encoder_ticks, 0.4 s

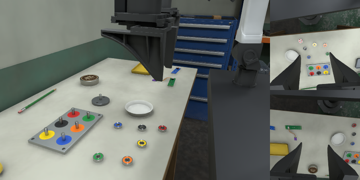R joints 9 2 98 79 90 12, 298 -255 193, 1 0 -100, 6 100 0, 67. L joints 47 23 74 84 91 44, 271 33 192, 1 2 -100, 5 100 2, 75. Camera 217 369 302, 28 -86 -42, -95 -31 1
2146,2073,3167,2945,3074,2183,67,2585,2304,2886,3004,3087,2553,75

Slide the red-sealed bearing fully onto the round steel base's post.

2282,2031,3254,2867,3092,2278,55,2548,2208,3002,2986,3087,2528,75
